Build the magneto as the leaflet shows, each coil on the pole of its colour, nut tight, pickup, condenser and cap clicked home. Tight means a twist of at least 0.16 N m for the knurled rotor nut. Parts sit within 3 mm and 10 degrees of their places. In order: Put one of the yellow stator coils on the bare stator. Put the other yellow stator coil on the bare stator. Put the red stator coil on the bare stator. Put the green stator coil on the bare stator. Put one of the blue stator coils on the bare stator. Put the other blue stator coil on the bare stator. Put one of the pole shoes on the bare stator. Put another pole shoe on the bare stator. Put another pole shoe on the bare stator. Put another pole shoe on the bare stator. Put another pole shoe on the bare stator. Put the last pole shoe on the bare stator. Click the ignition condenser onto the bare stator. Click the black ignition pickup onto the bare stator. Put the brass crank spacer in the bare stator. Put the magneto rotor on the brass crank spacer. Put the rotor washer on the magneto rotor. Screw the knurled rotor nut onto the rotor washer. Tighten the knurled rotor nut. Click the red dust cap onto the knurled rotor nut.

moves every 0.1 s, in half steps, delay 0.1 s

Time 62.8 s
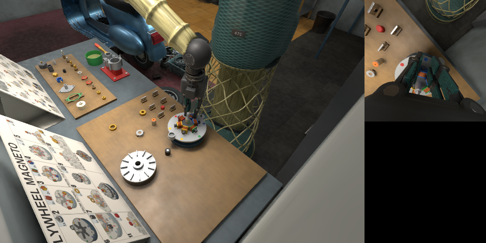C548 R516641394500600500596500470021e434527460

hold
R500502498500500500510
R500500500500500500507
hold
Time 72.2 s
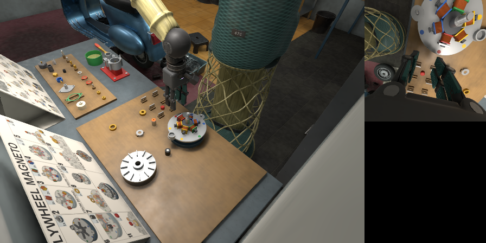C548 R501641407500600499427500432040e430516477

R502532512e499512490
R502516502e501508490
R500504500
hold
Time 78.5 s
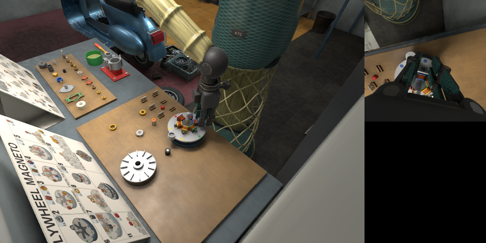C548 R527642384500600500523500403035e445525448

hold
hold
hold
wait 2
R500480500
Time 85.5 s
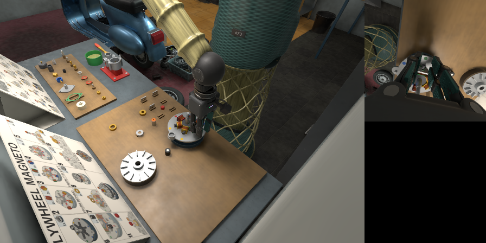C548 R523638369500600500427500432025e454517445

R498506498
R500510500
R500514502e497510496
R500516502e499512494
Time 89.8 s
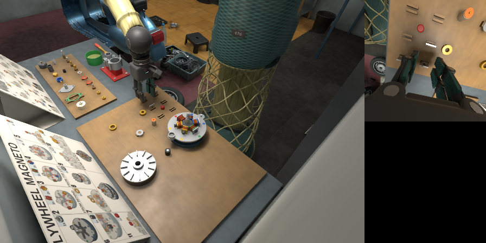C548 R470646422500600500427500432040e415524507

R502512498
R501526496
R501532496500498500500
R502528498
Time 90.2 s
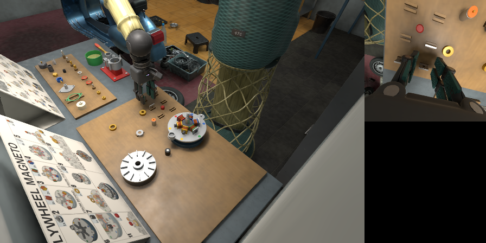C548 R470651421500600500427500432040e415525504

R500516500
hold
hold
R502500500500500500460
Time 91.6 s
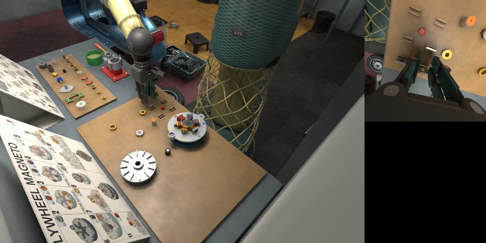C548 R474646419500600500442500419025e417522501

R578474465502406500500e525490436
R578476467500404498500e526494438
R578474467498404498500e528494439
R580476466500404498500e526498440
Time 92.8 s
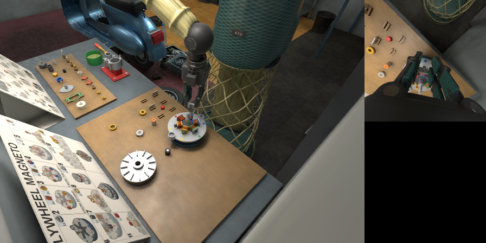C548 R518633399500600500595500469025e434522465

R500512500
hold
hold
hold
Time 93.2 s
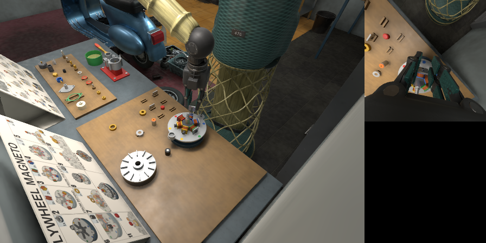C548 R518635399500600500595500470025e434522464

hold
hold
R502500500
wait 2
R497506490
R493510481
R495510480
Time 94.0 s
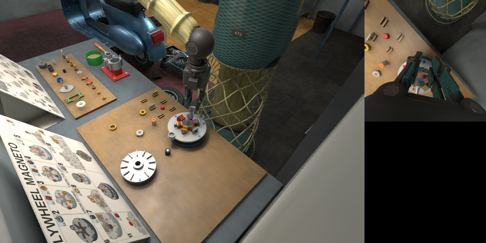C548 R517636398500600500595500470025e434523463

R498506488
R499506496
R500508500
R502506500
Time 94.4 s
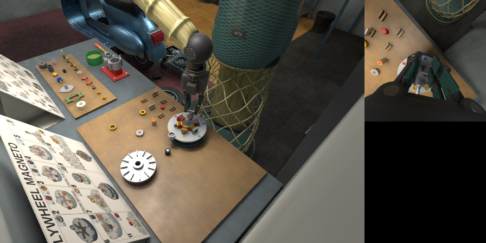C548 R517638395500600500595500470025e435524462

R504506499
R502508500
R500512500
R500516500e495514497
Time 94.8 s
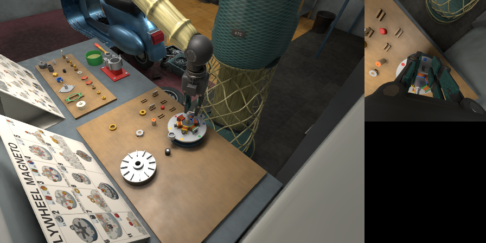C548 R517640395500600500595500470025e435525461

R500516500
hold
hold
R500502502500500500510
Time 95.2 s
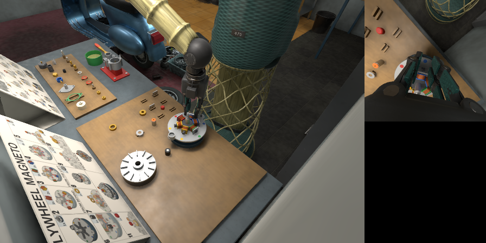C548 R517642395500600500595500470025e434526460

R500500502500500500507
hold
hold
hold
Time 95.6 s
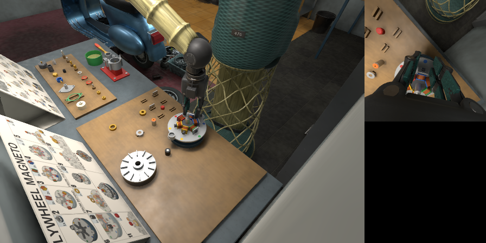C548 R517642396500600500595500470032e434526461

hold
R500480500
R497464505500508500508
R479468521500536500500e483478539
R460484542500568500500e472480557
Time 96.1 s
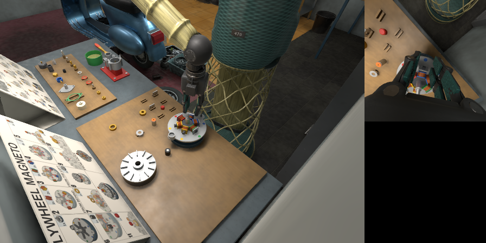C548 R515637398500600500591500459040e433523465

R445500552500588500500e469482565
R441510557500594500500e469486567
R441514557500596500500e471488567
R443514557500598500500e471490569
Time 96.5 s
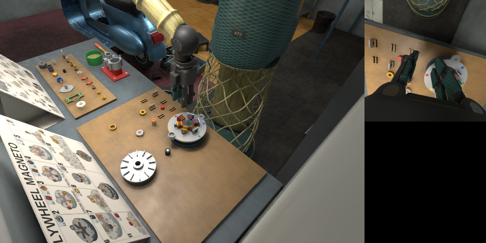C548 R504638408500600499552499415041e426520480

R442514559502598500500e472494571
R442514559502596500500e472498573
R441512557502596502500e470502575
R443512555502594502500e474504574
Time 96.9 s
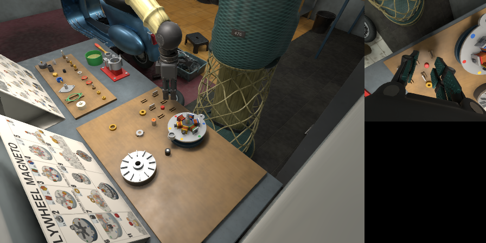C548 R492641421501600500481500402040e420520497

R450514549500584502500e479506566
R460514542500570502500e482508555
R473518526502544500500
R489520510502520500500
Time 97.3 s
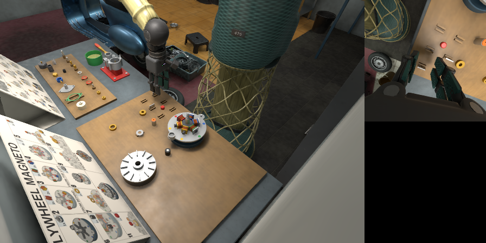C548 R482644431500600499430500428041e416522509

R498514502
R502504500
hold
hold
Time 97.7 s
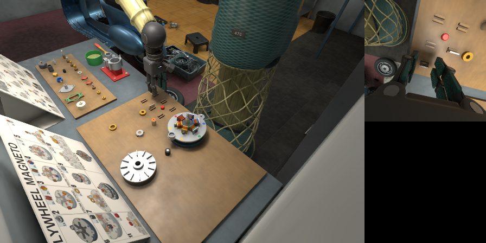C548 R481646432500600500427500432041e416523508

hold
hold
R500514498
R497528496
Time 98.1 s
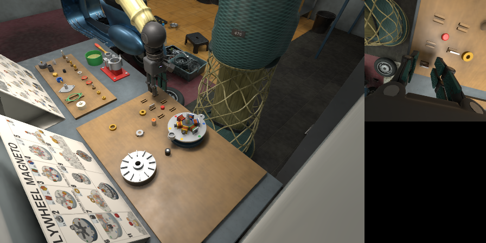C548 R481647432500600500427500432041e416523507

R497532496
R500528498
R502516502
R502504502
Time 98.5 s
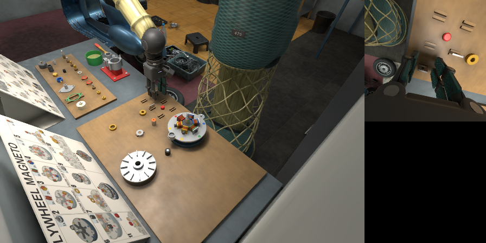C548 R481653431500600500427501432041e416525504

hold
R500500500500500502460
R500500500
hold
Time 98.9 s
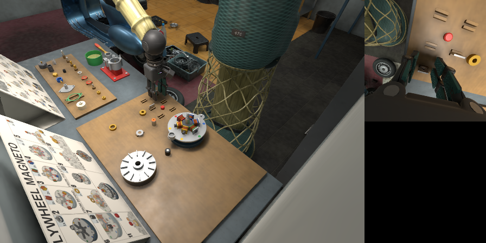C548 R481653432500600500427500432029e416525503

hold
hold
hold
R501478496500502500500e498496514
R506456487500506500500
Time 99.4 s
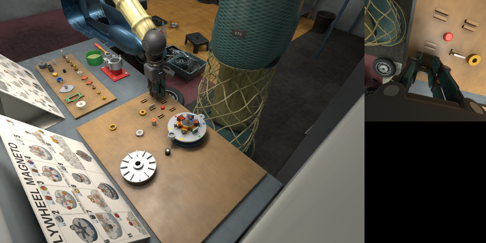C548 R481653432500600500427500432025e416524504

R522448452500520500500
R536448414500536500500e537462430
R545454391500546500500e546466411
R546458384498550500500e552468408
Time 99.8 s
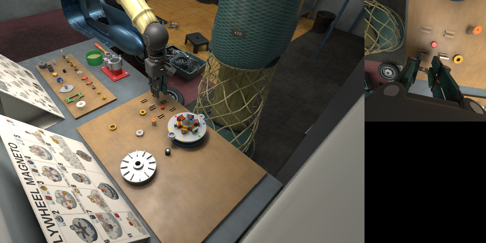C548 R486642419500600501415500447025e423517492

R545456387498550498500e556470409
R545456387498550498500e557474415
R544458387498550498500e561478419
R544458385498548500500e563480420
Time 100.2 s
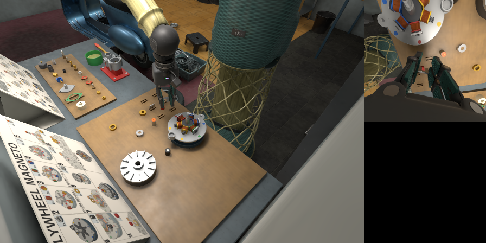C548 R495633394500600500401500483025e436511473

R544458385498548500500e568482422
R545466391498548500500e568488424
R539502406498542500500
R526538428498532500500
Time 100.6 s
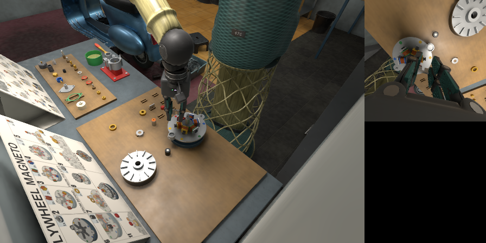C548 R505626367500600501402499522025e450509455

R513550462498518500500
R502540488
R498524502e493516495
R498512502e492512499
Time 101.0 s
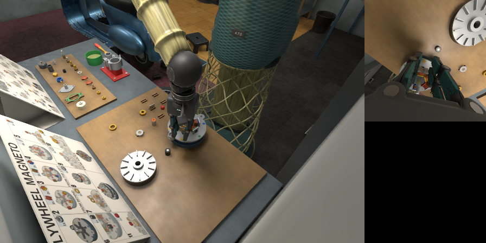C548 R507634362500600500405500530025e453513448

Re498504500
R500504500
hold
hold
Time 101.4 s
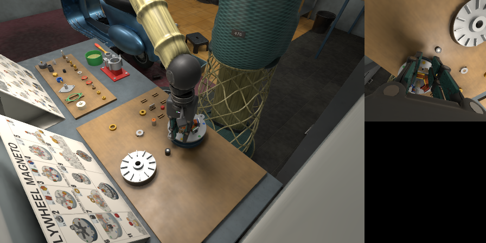C548 R507636362500600500405500530025e453514448

hold
hold
hold
R506504515
R510508527
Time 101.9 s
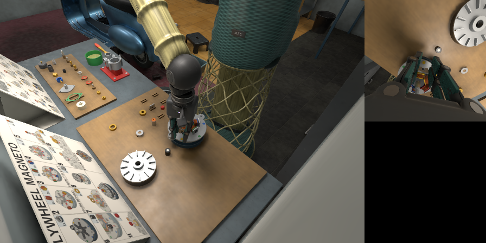C548 R507636363500600500405500530025e453513448

R507508523
R504504512
R501506504
R500508500
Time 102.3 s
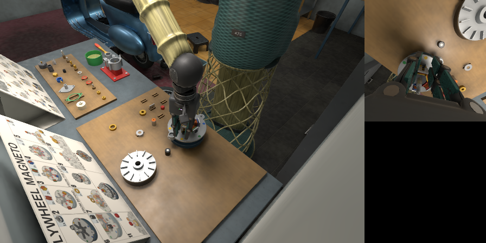C548 R508638366500600500405500530025e453512449

R500506500
R498506500
R498512500
R500518500500500500500
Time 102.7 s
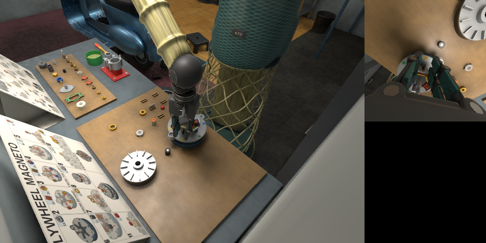C548 R508638366500600500405500530025e453513449

R500524500
R500526500
R500522502
R500516502e497510494
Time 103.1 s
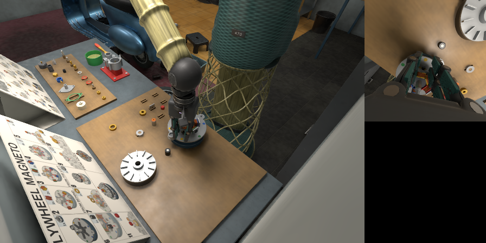C548 R508641366500600500405500530026e453514448

hold
hold
R500494502
R501480504
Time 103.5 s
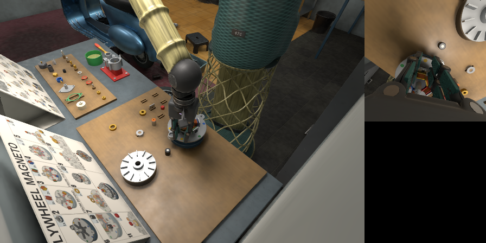C548 R508641366500600500405500530025e453514448

R504460512
R507448521e494472529
R510438531e491466538
R514440538e491464540
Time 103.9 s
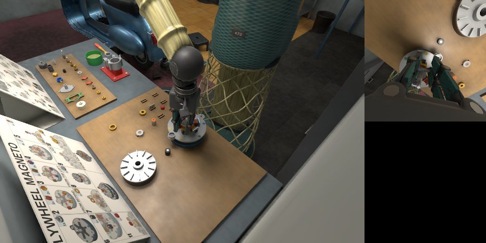C548 R509629371500600499404500530025e452508454

R515460548
R518488554
R514514542
R507530523
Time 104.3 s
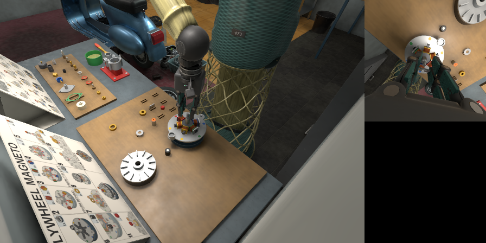C548 R512626380500600499405500530025e452502460

R503538508e496518486
R500536500
R497520494
R499506490
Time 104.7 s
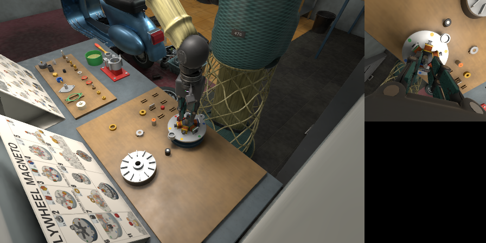C548 R512633381500600500405500530025e452505457

R498500488
R498500486
R496500486
hold
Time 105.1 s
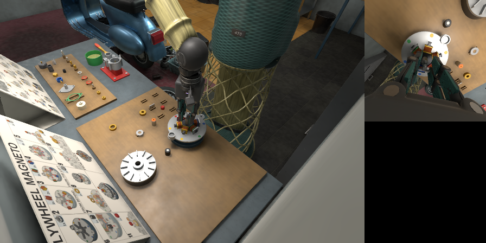C548 R512634380500600500404500530026e452506456

hold
hold
R502496502
R505494507500500500509
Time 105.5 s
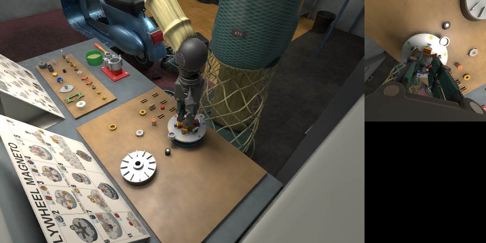C548 R512634380500600500404500530025e452506456

R503492508
R503492504
R500496498
R499500492
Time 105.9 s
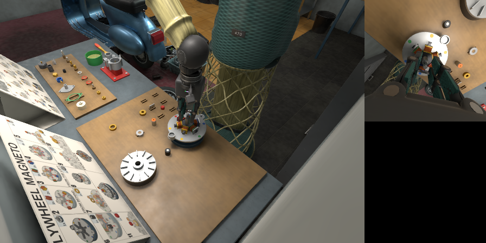C548 R512632380500600500404500530026e452505457

R499500490
R499500490
R497500492
R497500492
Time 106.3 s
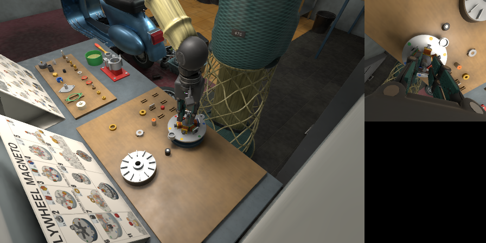C548 R512632378500600500404500530026e452505456

R499498494
hold
hold
R500500500
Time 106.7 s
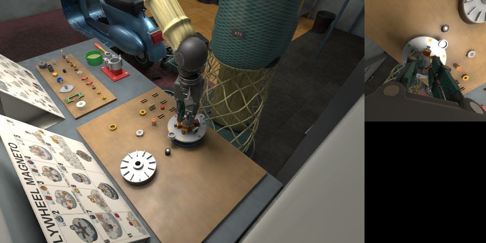C548 R512632378500600500404500530026e452505456

Re494506501
hold
hold
R500500502500500500490
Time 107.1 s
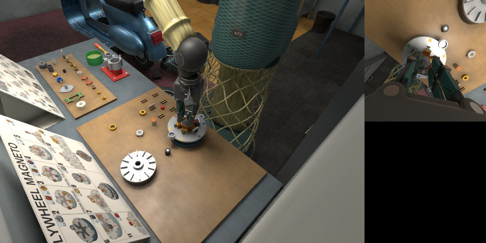C548 R511632378500600500404500530026e452506456

R503496504
R503482504
R500468500
R495468482
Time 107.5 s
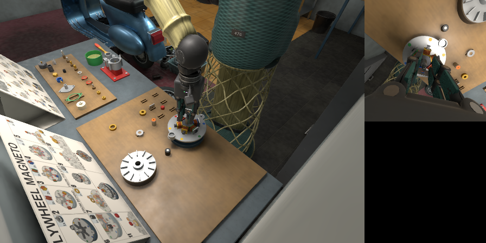C548 R511629378500600500404500530025e452504458

R491480463e499508492
R487514451e500528474
R485546450e505538461
R488554461e505536463
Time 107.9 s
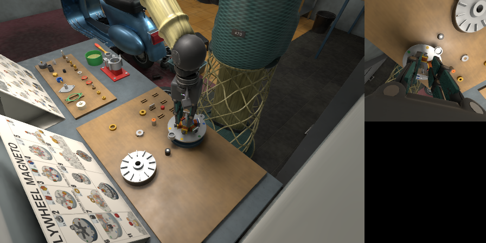C548 R509631369500600501404500530025e452509453

R495544479e504526473
R499532492e504516483
R500522498e501510492
R500512500
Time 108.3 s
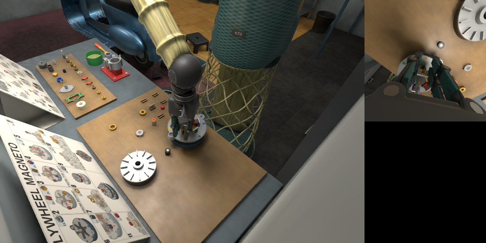C548 R508638366500600500405500530025e453514448

hold
hold
hold
R500500500
hold
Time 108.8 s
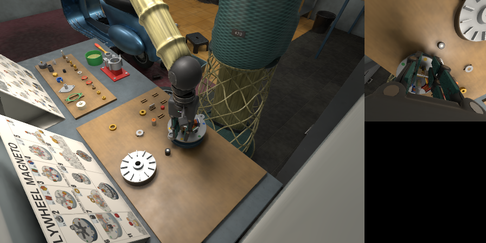C548 R508639366500600500404500530025e453514448

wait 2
R502502500
R502506500
R502508500
R500506500
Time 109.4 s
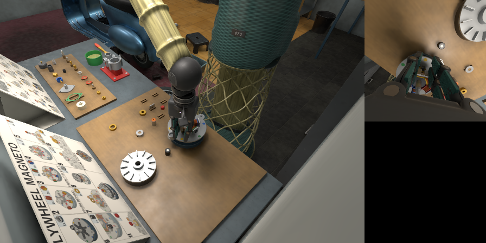C548 R508640366500600500405500530025e453514448

R500506500
R500506500
hold
hold
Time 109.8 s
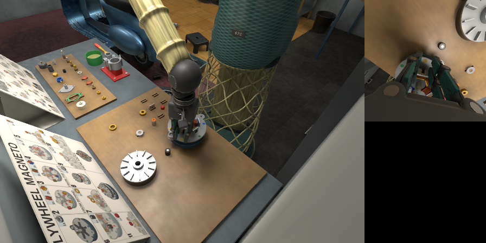C548 R508642366500600500405500530025e453515447

hold
R502504500
R502508500
R500510500
R500508500
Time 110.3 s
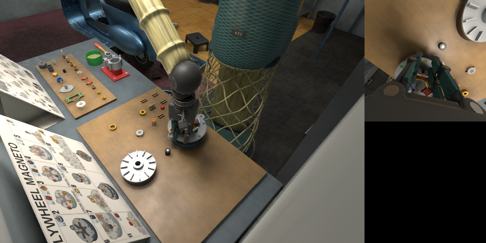C548 R508643366500600500405500530025e453515447

R500506502
hold
hold
hold
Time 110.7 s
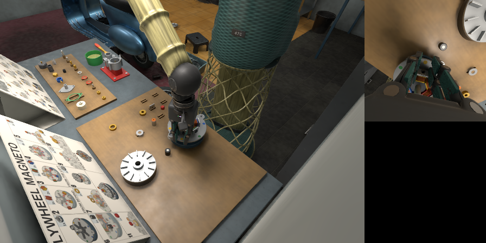C548 R508644366500600500405500530025e453516446

R500500500
R500502500
hold
R502502500
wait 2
